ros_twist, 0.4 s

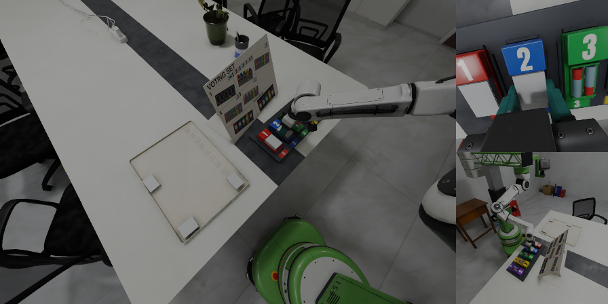R 598 -309 47, -1 0 -100, 1 -100 0, 45. Base. Head -42 65. Camera 487 154 657, 31 -28 -91, -67 -74 0

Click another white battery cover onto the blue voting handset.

twist: {linear: {x: -0.002, y: -0.001, z: 0.009}, angular: {x: 0.00, y: 0.00, z: 0.00}}
gripper: {position: 0.033}
cmd_vel: {linear: {x: 0.000, y: 0.000}, angular: {z: 0.000}}
head: {pan: 0.00, tilt: 0.00}
